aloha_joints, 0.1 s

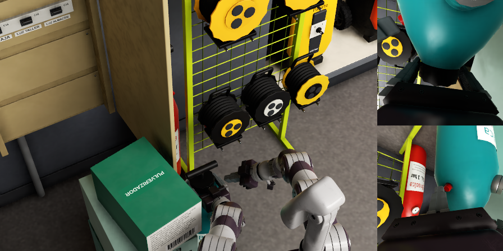R joints 20 92 11 50 -91 -45 23, 617 -226 404, 55 56 -63, -79 58 -18, 0. L joints -42 91 14 51 48 -59 -18, 607 -109 472, 97 -1 -25, 1 100 0, 93. Torso joints 419. Camera -488 491 2363, 56 -28 -78, -47 -88 -2
[-0.729, 1.594, 0.240, 0.896, 0.845, -1.022, -0.309, 0.99, 0.353, 1.598, 0.193, 0.866, -1.581, -0.790, 0.408, 0.00, 0.419]

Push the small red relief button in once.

[-0.725, 1.598, 0.242, 0.896, 0.841, -1.016, -0.300, 0.89, 0.336, 1.610, 0.200, 0.857, -1.554, -0.781, 0.392, 0.00, 0.419]
